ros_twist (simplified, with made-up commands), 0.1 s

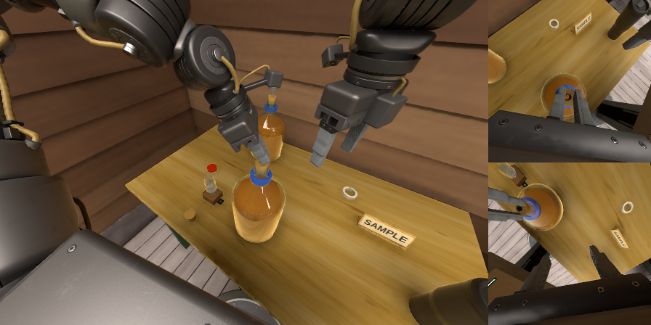R 396 -38 1135, 1 0 -100, 77 -64 1, 70. L 397 90 1084, 17 -47 -86, -94 -33 0, 15. Base. Camera 126 30 1327, 66 26 -70, 37 -93 0

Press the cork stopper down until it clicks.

right_twist: {linear: {x: 0.000, y: 0.000, z: 0.000}, angular: {x: 0.00, y: 0.00, z: 0.00}}
right_gripper: {position: 0.070}
left_twist: {linear: {x: 0.000, y: 0.000, z: -0.037}, angular: {x: 0.00, y: 0.00, z: 0.00}}
left_gripper: {position: 0.015}
cmd_vel: {linear: {x: 0.000, y: 0.000}, angular: {z: 0.00}}
